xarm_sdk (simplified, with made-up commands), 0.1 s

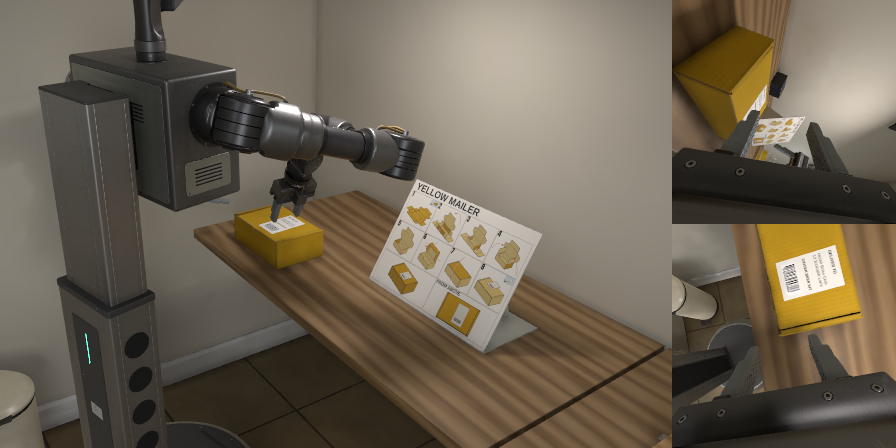R 396 -46 175, 9 41 -91, 98 -22 0, 60. L 423 225 164, 69 -70 -18, 21 -5 98, 60. Base. Camera -775 -1232 887, 69 60 -41, 66 -75 3
right.set_servo_cartesian([396.2, -46.5, 175.4, 179.8, -25.0, 77.5])
right.set_gripper_position(465)
left.set_servo_cartesian([422.6, 224.9, 164.4, 100.4, 6.5, 45.5])
left.set_gripper_position(467)
base.move(0.0, 0.0, 0.0)

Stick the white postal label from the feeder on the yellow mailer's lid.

finish()
